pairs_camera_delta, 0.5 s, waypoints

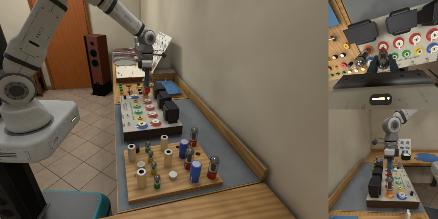R -92 -149 987, -3 88 48, 9 48 -87, 29. Base. Camera 532, 3 -88 -48

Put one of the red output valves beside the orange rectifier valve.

position x=+0 y=+8 z=+5 rotation rx=+0.2 ry=+0.1 rz=+0.0 grip=-29 | base forward=+0 left=+0 turn_left=+0.0
